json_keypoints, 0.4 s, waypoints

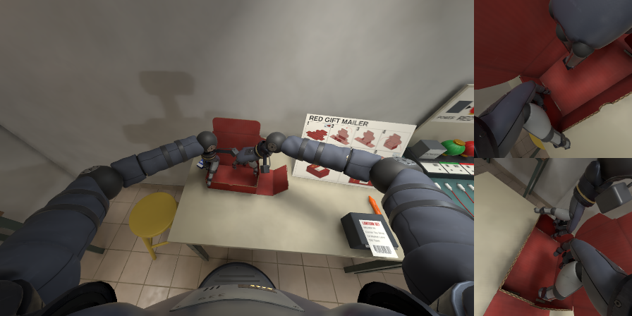R 542 -35 864, 6 -2 -100, 27 96 0, 52, tips 15 1 124, 15 92 125, 7 44 74, -10 41 66, -22 39 59. L 521 112 838, -45 17 -87, -87 11 47, 72, tips 15 13 123, 15 -106 124, 6 -43 74, -10 -41 66, -21 -39 60. Base. Head 0 50. Camera 124 -1 1443, 64 0 -77, 0 -100 0
{"right": {"points": [534.3, -32.2, 984.2, 532.2, -69.3, 864.5, 551.6, 0.0, 864.4], "thumb": [15.5, 1.1, 124.3], "index": [14.7, 92.4, 125.0], "middle": [6.6, 43.7, 74.3], "ring": [-9.6, 40.5, 66.0], "little": [-21.5, 39.4, 59.2]}, "left": {"points": [576.1, 91.8, 942.5, 481.3, 116.9, 859.4, 561.7, 107.2, 815.7], "thumb": [15.3, 12.5, 122.6], "index": [15.3, -105.7, 123.7], "middle": [6.0, -43.2, 74.0], "ring": [-10.1, -40.6, 65.9], "little": [-21.5, -38.7, 59.8]}, "base": [0.0, 0.0, 0.000], "head": [0.002, 0.874]}

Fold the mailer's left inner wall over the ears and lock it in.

{"right": {"points": [542.9, -21.7, 939.9, 533.7, -56.6, 819.9, 553.3, 12.5, 819.8], "thumb": [15.9, 1.1, 124.1], "index": [14.6, 92.3, 125.0], "middle": [6.6, 43.8, 74.1], "ring": [-9.6, 40.6, 66.1], "little": [-21.4, 39.0, 58.4]}, "left": {"points": [578.3, 95.5, 932.3, 481.3, 120.9, 852.1, 560.2, 112.6, 806.3], "thumb": [15.3, 12.1, 123.0], "index": [15.0, -104.9, 123.7], "middle": [11.0, -43.2, 73.0], "ring": [-13.2, -43.1, 69.4], "little": [-21.0, -38.8, 59.1]}, "head": [0.003, 0.872]}
